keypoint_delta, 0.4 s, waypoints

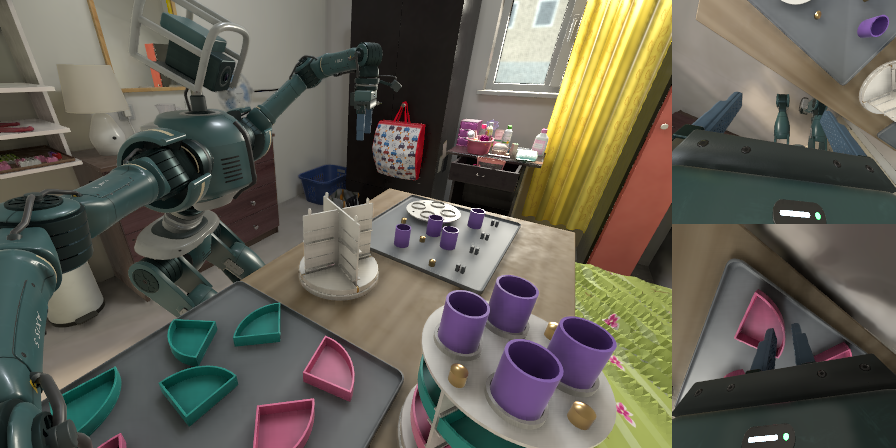R -179 391 70, 0 100 0, -98 0 -22, 22. L 89 173 958, 0 100 0, -27 0 -96, 110. Base. Camera 1240, 1 46 89, 100 -2 0

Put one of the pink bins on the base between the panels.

R500512500 L500500500 B500500500
